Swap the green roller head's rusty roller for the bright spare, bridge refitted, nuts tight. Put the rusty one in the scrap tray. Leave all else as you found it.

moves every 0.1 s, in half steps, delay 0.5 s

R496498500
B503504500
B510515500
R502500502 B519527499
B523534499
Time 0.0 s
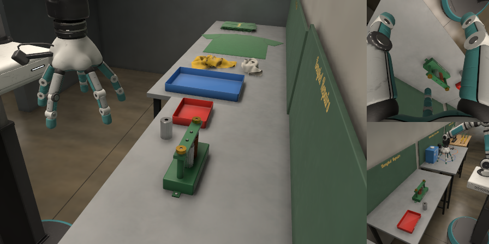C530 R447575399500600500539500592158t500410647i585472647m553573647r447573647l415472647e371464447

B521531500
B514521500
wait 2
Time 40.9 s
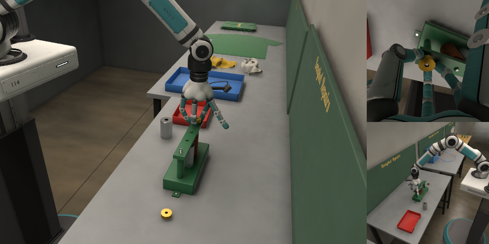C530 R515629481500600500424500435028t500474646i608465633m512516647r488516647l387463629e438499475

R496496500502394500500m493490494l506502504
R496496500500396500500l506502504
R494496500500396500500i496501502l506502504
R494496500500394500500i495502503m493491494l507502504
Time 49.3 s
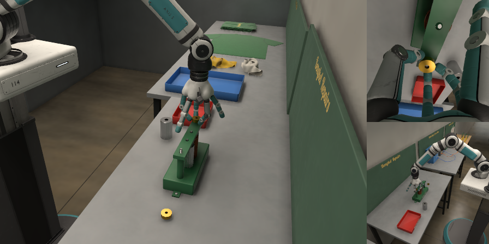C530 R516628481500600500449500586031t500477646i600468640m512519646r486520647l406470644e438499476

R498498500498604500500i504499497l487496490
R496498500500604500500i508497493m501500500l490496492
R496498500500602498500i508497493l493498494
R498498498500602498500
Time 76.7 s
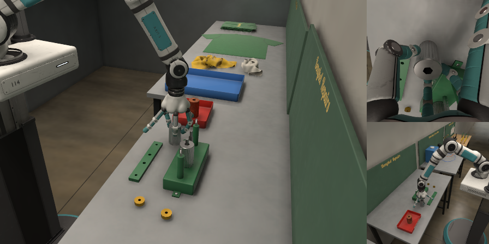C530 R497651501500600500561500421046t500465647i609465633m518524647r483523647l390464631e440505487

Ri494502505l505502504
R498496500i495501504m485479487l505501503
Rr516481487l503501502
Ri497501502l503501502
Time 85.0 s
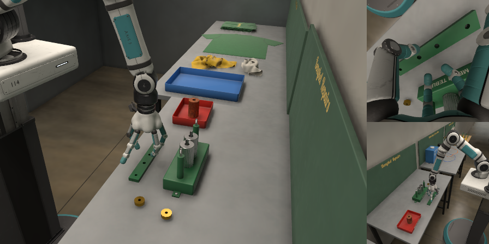C530 R474653469500600500596500472056t500464646i613463629m521529647r479529646l388464630e435495469

Rt500504499i498500502m497497499r503497499l500500499
R496500500500502500500t500498501i501500499m501502501r499501501l499500498
Rt500501501m499500501r500499501
Rt500503501m498498501r502497501
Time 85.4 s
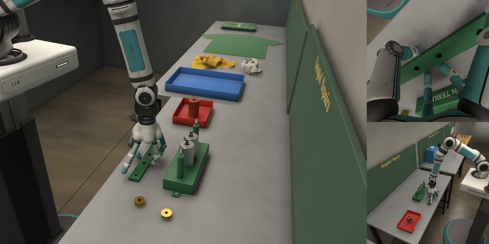C530 R474663469499600499596500472048t500468646i613463629m519525647r481526646l388464630e441503469

hold
Rt500499500m497496500r503496500
Rt500503499m499498499r501498499
Rt500515493i500499500m493491494r507490494l498499498
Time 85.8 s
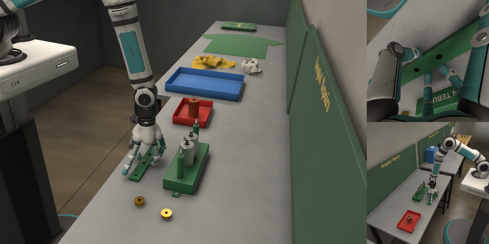C530 R474664469500600500596500471041t500471646i611464631m517523646r483523646l391465633e442504469

Rt500525486i497501502m488484489r512484489l501500501
Rt500528483i494502505m486480487r514480486l504501503
Ri494502505m488480488l505502504
Ri494502505r511480488l505502504
Rt500526485i494502505m489480488l506502504
Ri495502504r510479488l505502504
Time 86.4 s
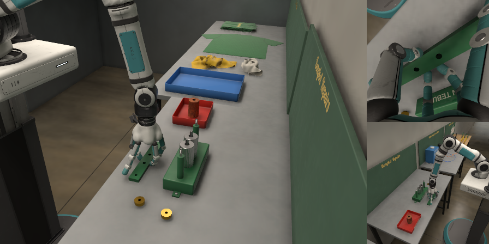C530 R474664469500600499596500471036t500473646i610464632m515521646r485521646l391465633e442504469

hold
R498492498i499500501m490480488l504501502
R498478498l500499500
R504452498l499500499
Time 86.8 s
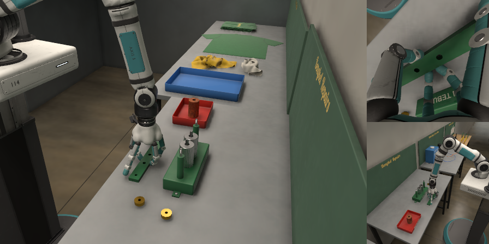C530 R474664469500600500596500471033t500475645i604466637m513520645r488521645l396466637e442504469

R518416495t500527484m491480488r509479488l501500501
R537390488l501501500
R559384480500498500500
R578390475m491479488l499500499
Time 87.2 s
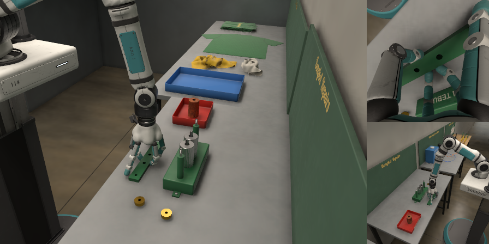C530 R474664469500600500596500471033t500475646i600468640m513520645r487520645l402468641e441504469

R590400474
R594412472
R592430472
R578454475
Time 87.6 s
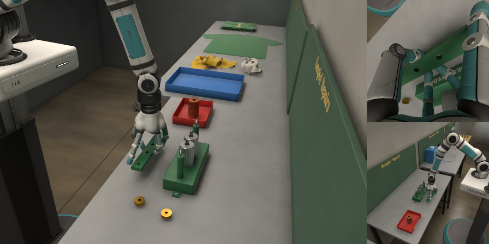C530 R478649468500600499596500471033t500474646i598468641m513520645r487520645l402468641e434494469

R551486483m492479488r508479488
R527504492
R508504497
hold
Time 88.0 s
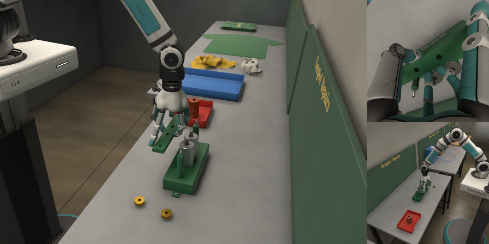C530 R497628462500600499596500472033t500474646i598468641m513520645r487520645l405469643e429488466

hold
Rm493479488r507478488
hold
hold
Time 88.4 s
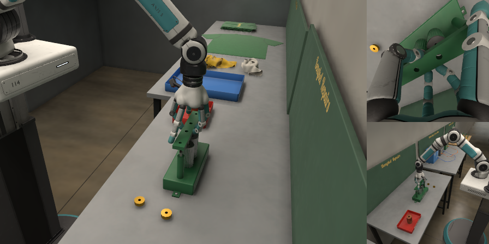C530 R510624459499600499596501472033t500474646i598468641m513520645r487520645l405469643e434493465

R498498498
R498502498
R496506498
R496506498
R496502500
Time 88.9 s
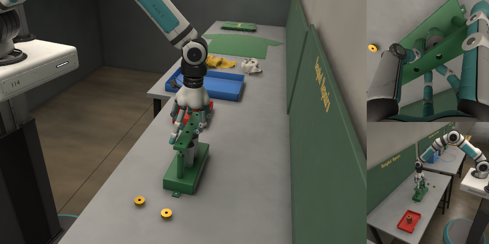C530 R510624459500600499596500472033t500474646i598468641m513520645r487520645l405469643e434493465

Rt500528483m494478488r506478488
hold
hold
R498502498
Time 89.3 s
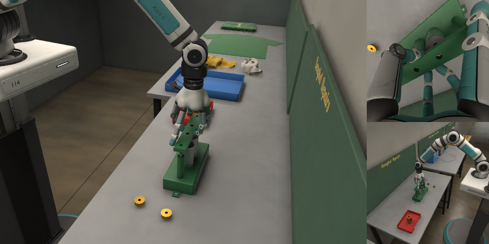C530 R510625458500600499596500472033t500474646i598468641m513520645r487520645l405469643e434494465

R498508498
R496512498
R496510500
R496510500
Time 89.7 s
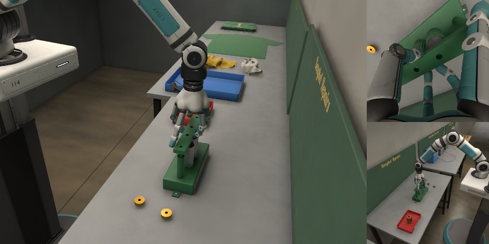C530 R510627459500600499596500472033t500474646i598468641m514520645r487520645l405469643e435495465

R498514500t500521488m496483492r507485492l496499498
R498506498t500508497i501500500m499494498r501494498l499499499
Rt500499500m501500500r499500500l501500500
Rr499500500l501500501
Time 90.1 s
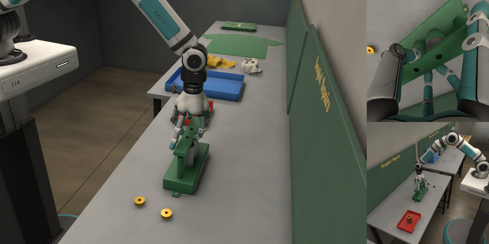C530 R510629458500600499596500472033t500474646i598468641m514519645r487520645l405469643e436496464

R496498500t500499500m500500499r499500500l503501502
Ri499500501m501500500r499500500
Rt500497500i502499499m503503500r497503500l497499499
Rt500493500i506498496m506507501r493507500l491497494
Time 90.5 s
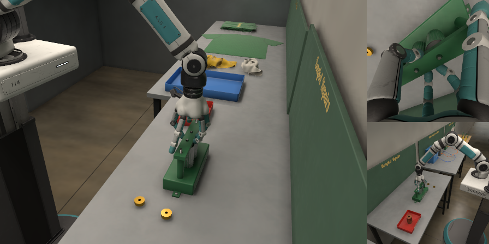C530 R510632458500600499596500472034t500474646i599468641m514520645r487520645l404469642e437498464

Rt500492500i509497493m507508501r492508500l488496491
R498496498t500501500m501501500r498501500l492498494
R498494498i507498494m499498500l490497492
R496482498500498500500t500504500l490497492
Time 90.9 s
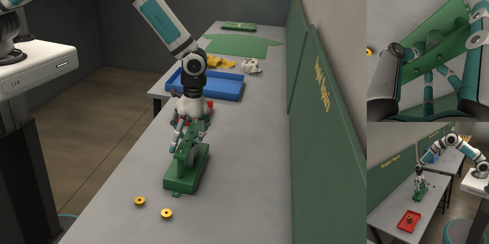C530 R510632458500600499596500472037t500472646i599468641m514521645r486522646l406469644e437498464

R496462498500496500500i504499497l493497494
R489448491502490500500l496499496
R477442478502482500500i504499496r500499501l497499497
R461450455500476500500i503499497l497499497
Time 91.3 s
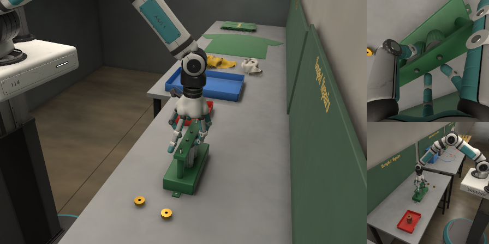C530 R510632458500600499596500472054t500465646i605466636m520528646r480528646l399467639e437498464

R440466434500472500500
R427488421500468500500
R422510415500466500500
R422530415500466500500
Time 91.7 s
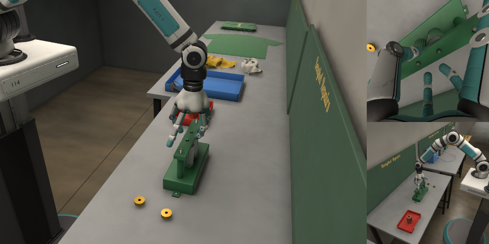C530 R510627458500600499597500474046t500469646i609465633m518525646r482525646l391464632e434494464

R425546419500466502500
R433560425498464502500
R438574432498464500500
R448584442500466500500
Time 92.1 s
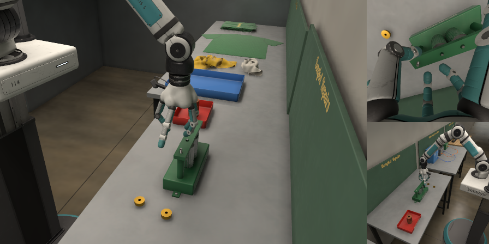C530 R498618445500600500600500497046t500469646i612464630m518525646r481525647l388464630e425485459

R459594457500466500500
R474586472498472500500
R485566487498480500500
R492540495500488500500
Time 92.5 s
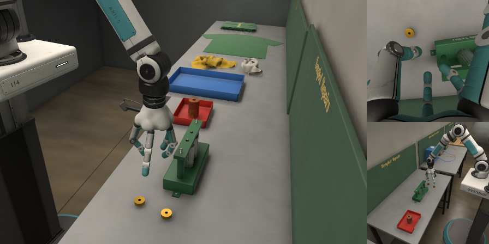C530 R482628427500600500597500523046t500469646i612464630m518525646r481525647l388464630e423485449

R496516500500494500500
hold
hold
hold
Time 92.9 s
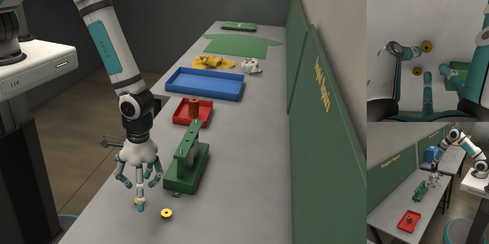C530 R474645418500600500590500544046t500469646i612464630m518525646r481525647l388464630e429496439

R498522500t500503500m499498500r503497500
R496544500t500501500m500499500r502499499
R496548500t500506498i498501502m497496499r504495498l502501502
R498538498t500502500i501500499m499499500r501499500l499500499
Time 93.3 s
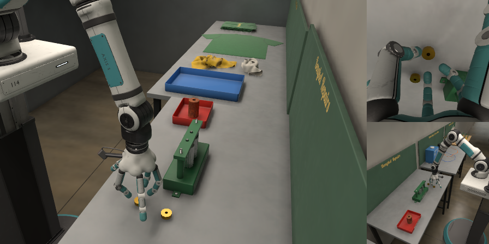C530 R473653417499600500586501552046t500469646i612464630m518525646r481525647l388464630e431500438

R498520500t500502500i500500499r501499500l499500500
Rt500505498i497501503m497496498r503496498l503501503
Rt500499500i501499499m500501500r499500500l500499500
R498498500t500502499i499500501m499498499r501498499l501500501
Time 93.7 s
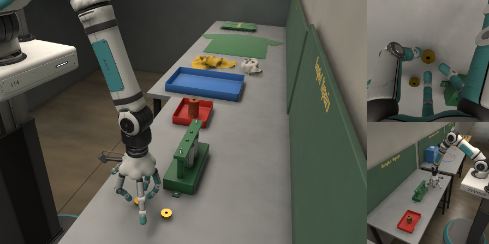C530 R473658417499600500586501551043t500471646i612464630m518524646r483523647l388464630e433504437

Rt500498502i501499499m501502502r499502502l498499498
Rt500502501m499498501r501498501
Rt500502501r502498501
Rt500504500m497496500r503496500
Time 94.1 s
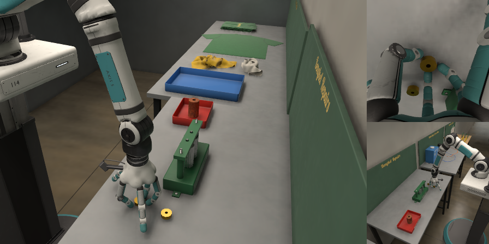C530 R473663417499600500586501551036t500474646i612464630m516522646r485521646l387464630e435508435

Rt500504500i501500499m497496500r503496500
Rt500504500r503496500
Rt500502499m499499499r501498499
Rt500506497i499500501m496495497r504495497l502501501
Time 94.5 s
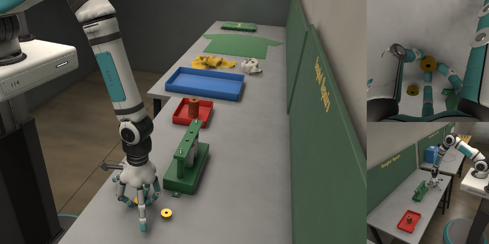C530 R473663417499600500586501551036t500475646i611464631m516522646r485521646l388463630e435508435

Rt500511494i496501503m494492495r506491494l505502504
Rt500513493i494502505m493491494r507490493l507503506
Ri494502505m493491495r507490494l506502505
Ri494502505l504501503
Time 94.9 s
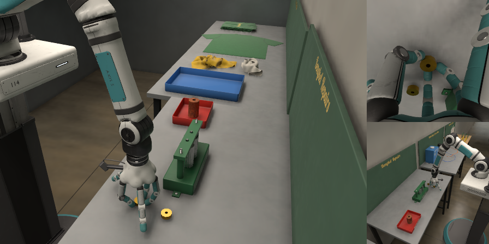C530 R473663417499600500586501551029t500478647i611464630m514519647r487518648l388463629e435508436

Ri494502505
Ri494502504l501500501
R498496500
R498482500
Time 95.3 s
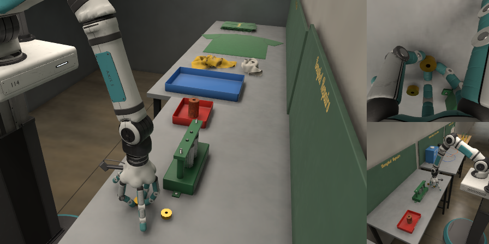C530 R473663417499600500586501551026t500479646i607465634m513518646r488517646l396467637e435508435

R498464500500496498500i497501502
R502434506500474500500i495502503
R507408516500450500500
R522394534500434500500
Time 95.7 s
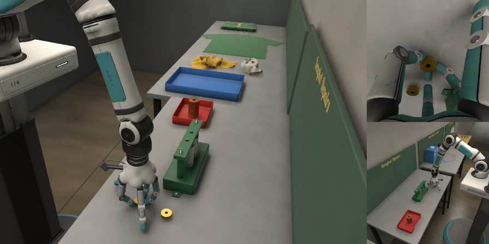C530 R473663417499600500586501551026t500479646i599467640m513518646r488517646l400468640e435508435

R535394552500428500500
R545406571500426500500i498501501
R553418582500424500500
R558432590502424502500
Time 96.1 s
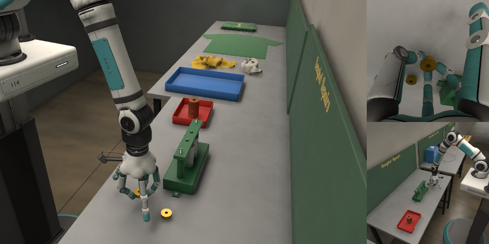C530 R473656417500600500581500558026t500479646i596468642m513518646r488517646l400467640e432502437

R562442594502426502500
R564454598502426500500i498500501r506490495
R565464601502424500500
R565474603502424500500
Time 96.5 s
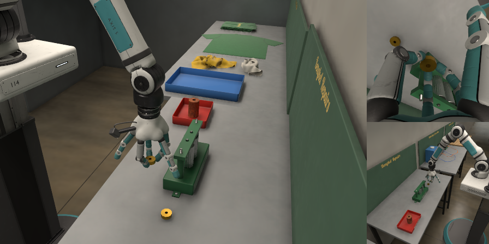C530 R481634428500600499541501591026t500479646i593470644m513518646r488517646l400467640e425488449

R567484603502426498500
R565500601502430498500
R558514592502434498500
R540528563500448498500
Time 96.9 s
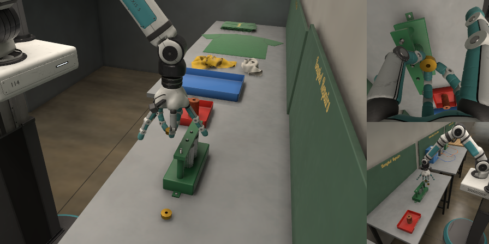C530 R496620452499600499477500597026t500479646i592470644m513518646r488517646l400467640e425485461

R520532533500464498500
R505520512502482500500
R500504500
hold
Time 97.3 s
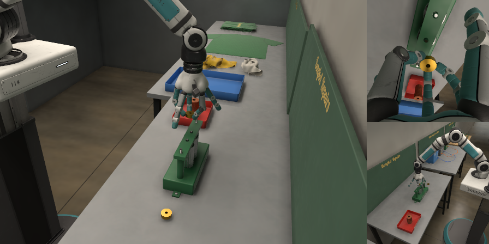C530 R511619475499600499429500571026t500479646i591470645m513518646r488517647l400467640e431490471

R496498498500500498500
hold
hold
hold
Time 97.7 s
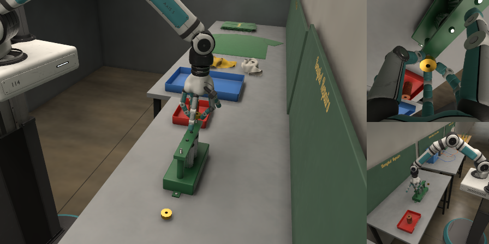C530 R516624482499600500415500553026t500479646i591470645m513518646r488517647l400467640e437497476

R496502500
R496508500
R498510498
R498506498
hold
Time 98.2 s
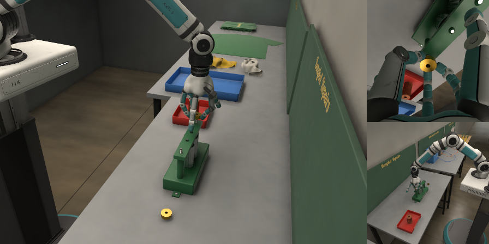C530 R516624482500600500415500553026t500479646i591470645m513518646r488517647l400467640e437497476

hold
hold
hold
R498504500
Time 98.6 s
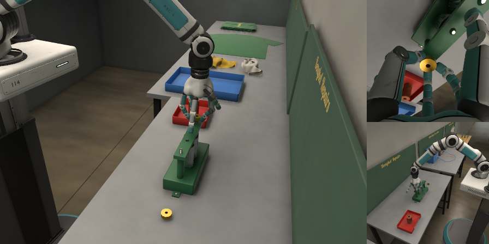C530 R516626482500600500415500553026t500479646i591470645m513518646r488517647l400467640e437498476

R498510500500508500500
R496506498500544500500
R498500498500584500500
R498500498500602500500
R496500498500606500500
R496500498500606500500
